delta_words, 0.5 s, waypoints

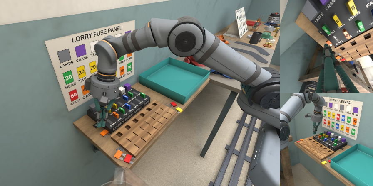R -140 483 419, -16 97 -19, 61 25 75, 2. Base. Camera 542, 2 61 79, 100 -3 0

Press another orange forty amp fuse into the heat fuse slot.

R right 3 down 32 near 9 tipaway 5 tipright 4 close 1 B500500500
